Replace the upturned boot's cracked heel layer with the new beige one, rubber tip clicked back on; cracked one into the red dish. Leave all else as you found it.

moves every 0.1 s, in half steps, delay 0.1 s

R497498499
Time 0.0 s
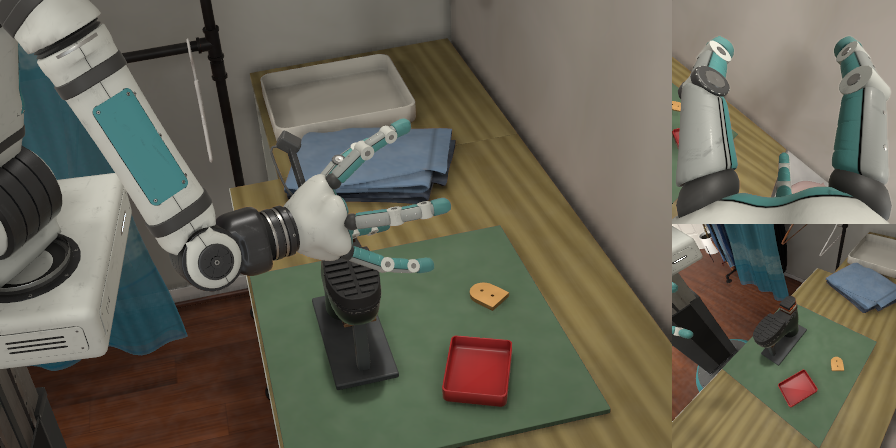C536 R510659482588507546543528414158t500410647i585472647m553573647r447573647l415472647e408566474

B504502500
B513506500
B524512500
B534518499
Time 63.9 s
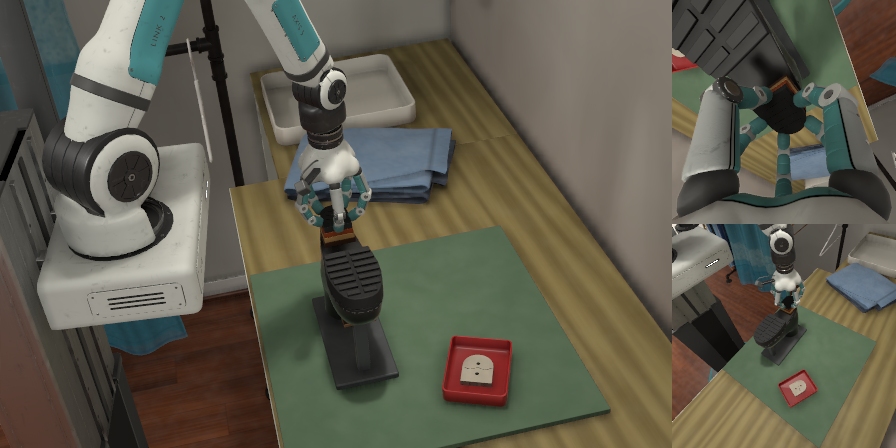C536 R482733580500600500479500598054t500465645i529492645m521527646r479528645l471492646e450581542

R497500499t500521491i473508485m481476485r518477486l529509484
R497504499t500507498i490503496m493491497r506491497l511503496
Rt500499500i500500501m500499500r500499500l500500501
R499502496i501500500m500500499r500500499l499500500
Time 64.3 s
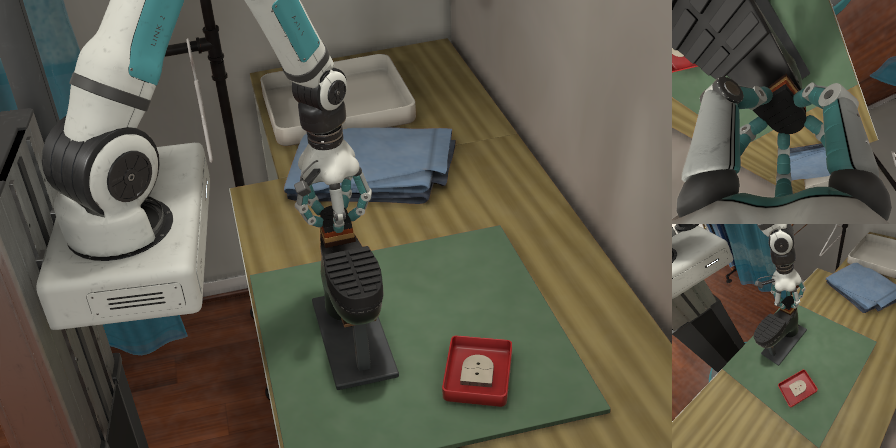C536 R482733580500600500479500598055t500464645i529492645m522527646r479528646l470491646e450581543

R499502496m500500499r500500499
Rt500499499i500500499l500500499
R497498497t500497500i502499500m501501500r499501500l498499500
R497494497t500492500i508497500m504506500r496505500l492497500
R499486496t500489501i515494500m507511500r493510500l484494499
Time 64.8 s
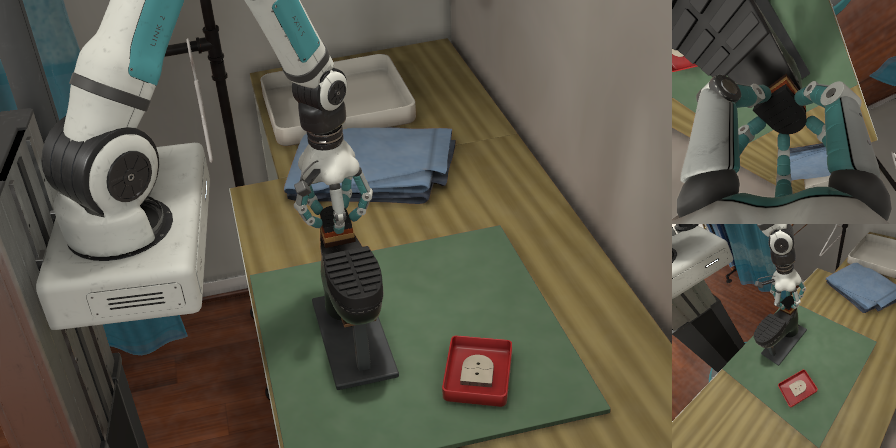C536 R482733580500600500479500598060t500462645i532491646m523529646r477530646l468491646e450581543

R499478496t500491501i513495501m505509500r494509501l486495500
R499464498503500497500r497505501l492497500
R500452500506500494500t500499501
R503446503515500487500i501499500
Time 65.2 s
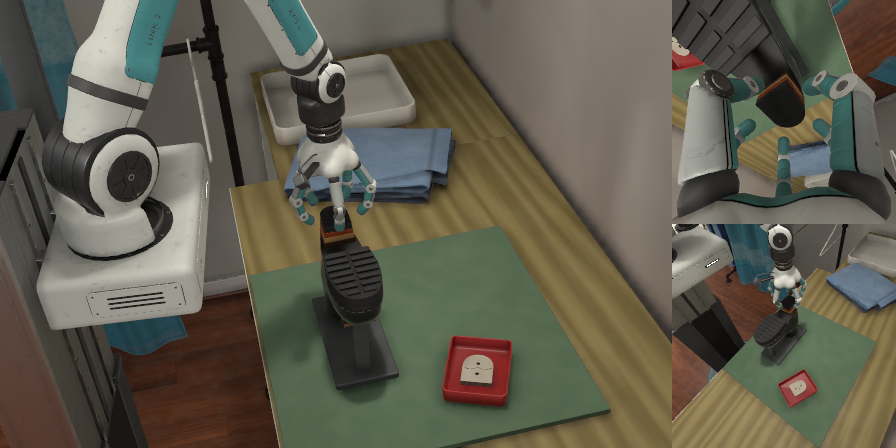C536 R482729580501600501479499598082t500451646i545486646m529539646r471539646l454485646e447578540

R506446506523500482500
R507448508527500479500
R509452509526500477500
R508454510526500477500
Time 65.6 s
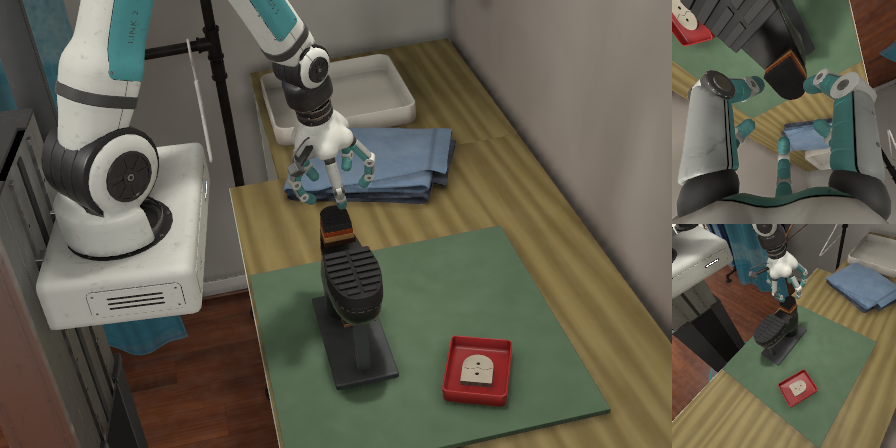C536 R484717582513598516478487597082t500451647i546485647m529539646r471540647l454485646e438571529

R508456510527500479500
R506466506522500482500
R507476502513500487500
R504488501506500494500
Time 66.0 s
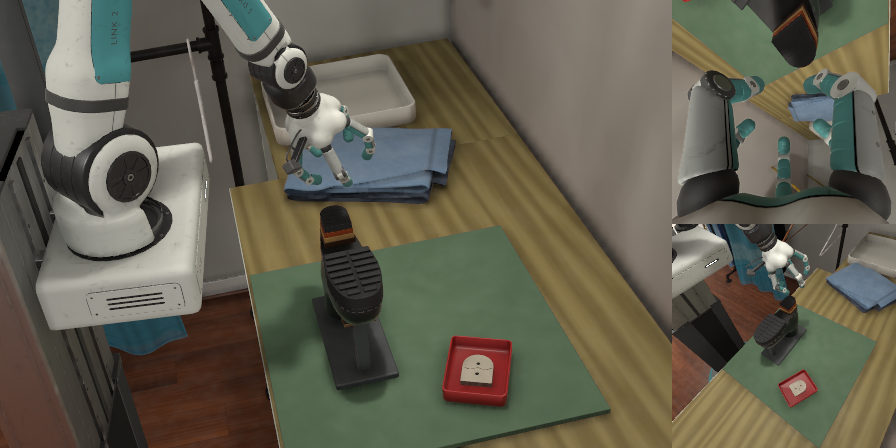C536 R486708585529590533475473593082t500451647i546485646m529539646r471540647l454485646e431566522

hold
R499500498502500499500
hold
R499498496
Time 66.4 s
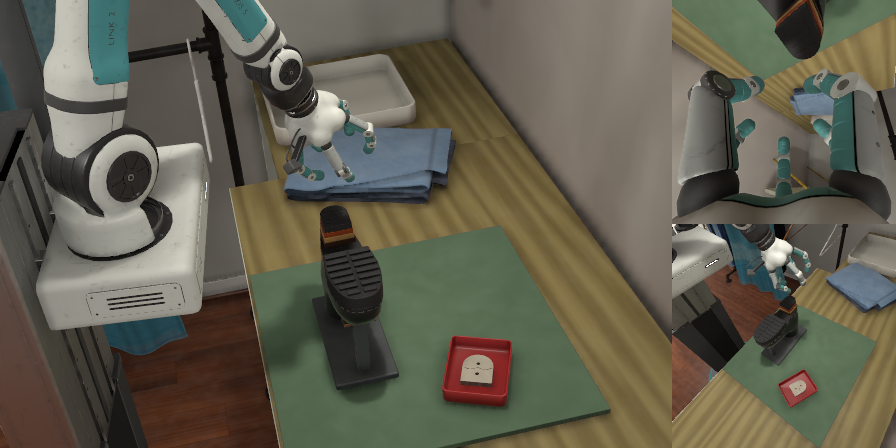C536 R487706586532588536474471592082t500451647i546485646m529539646r471540647l454485646e430566521

hold
hold
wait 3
R501500497
hold
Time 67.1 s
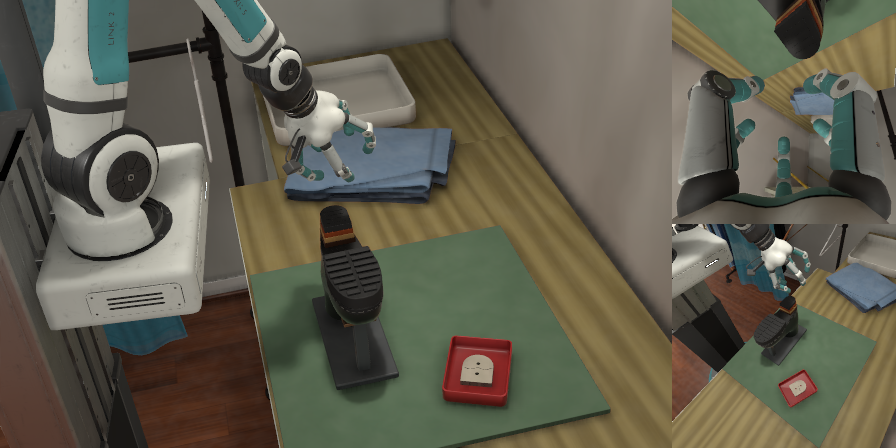C536 R487706586532588536474471592082t500451647i546485646m529539646r471540647l454485646e430566520

R501498496
hold
hold
hold
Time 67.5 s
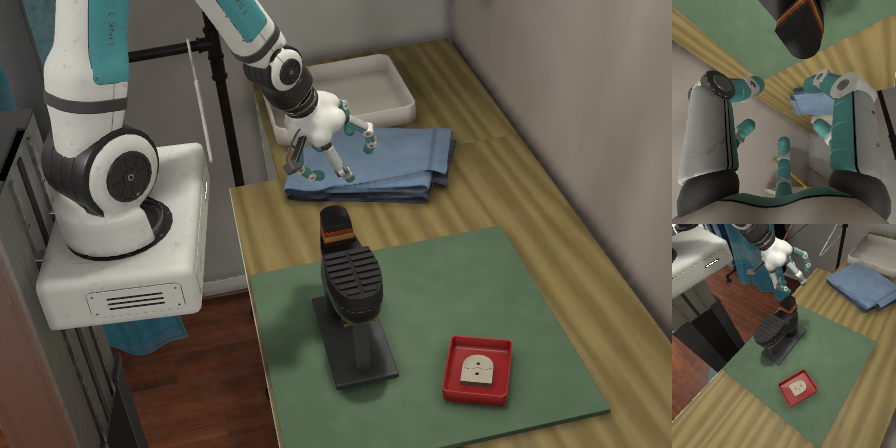C536 R487706586532588536474471592082t500451647i546485646m529539646r471540647l454485646e430566520

hold
hold
hold
hold
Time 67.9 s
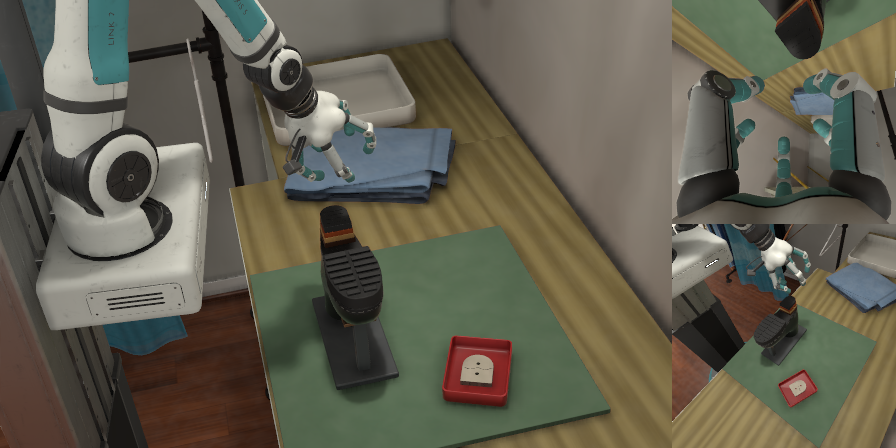C536 R487706586532588536474471592082t500451647i546485646m529539646r471540647l454485646e430566520

hold
hold
